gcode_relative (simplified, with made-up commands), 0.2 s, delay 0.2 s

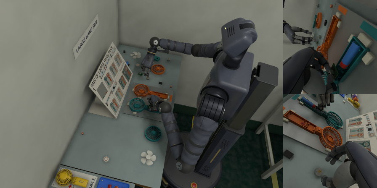R 512 -203 66, 0 0 -100, 0 100 0, 34, tips 14 22 124, 23 72 126, 6 71 125, -10 40 66, -21 39 60. L 396 54 37, 58 6 -82, -18 98 -5, 2, tips 18 -34 106, 18 -57 108, 6 -44 68, -10 -42 60, -22 -41 55. Base. Camera 159 880 1169, 22 -61 -76, -91 -40 6

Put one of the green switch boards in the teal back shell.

T1 G91 G1 X0.1 Y0.1 Z-19.3 A0.0 B0.0 C0.0 S34.5
T2 G91 G1 X-0.6 Y-0.4 Z-5.4 A0.0 B0.0 C-0.5 S0.1
